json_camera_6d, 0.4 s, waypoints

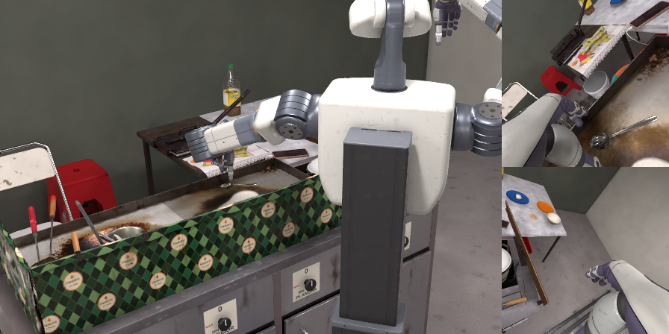R 578 -399 1895, 4 91 41, 31 -40 86, 96, tips 15 -12 123, 21 106 124, 4 106 125, -13 107 122, -28 104 102. L -86 20 2248, 4 91 41, 33 38 -87, 71, tips 14 -1 126, 21 -94 127, 6 -79 123, -10 -40 65, -21 -39 59. Base. Camera 1236, -4 -91 -41
{"right": {"position": [0.578, -0.399, 1.895], "rotation": [-0.949, -0.096, 0.301, 0.313, -0.401, 0.861], "gripper": 0.096, "thumb": [0.015, -0.012, 0.123], "index": [0.021, 0.106, 0.124], "middle": [0.004, 0.106, 0.125], "ring": [-0.013, 0.107, 0.122], "little": [-0.028, 0.104, 0.102]}, "left": {"position": [-0.086, 0.020, 2.248], "rotation": [0.944, -0.172, 0.283, 0.329, 0.379, -0.865], "gripper": 0.071, "thumb": [0.014, -0.001, 0.126], "index": [0.021, -0.094, 0.127], "middle": [0.006, -0.079, 0.123], "ring": [-0.010, -0.040, 0.065], "little": [-0.021, -0.039, 0.059]}, "base": [0.000, 0.000, 0.000]}

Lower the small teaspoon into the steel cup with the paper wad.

{"right": {"position": [0.578, -0.398, 1.895], "rotation": [-0.949, -0.096, 0.301, 0.313, -0.401, 0.861], "gripper": 0.096, "thumb": [0.015, -0.012, 0.123], "index": [0.021, 0.106, 0.124], "middle": [0.004, 0.106, 0.125], "ring": [-0.013, 0.107, 0.122], "little": [-0.028, 0.104, 0.102]}, "left": {"position": [-0.087, 0.021, 2.247], "rotation": [0.944, -0.172, 0.283, 0.328, 0.379, -0.865], "gripper": 0.096, "thumb": [0.015, 0.013, 0.123], "index": [0.024, -0.107, 0.124], "middle": [0.006, -0.106, 0.125], "ring": [-0.010, -0.040, 0.066], "little": [-0.021, -0.039, 0.059]}, "base": [0.000, 0.000, 0.000]}
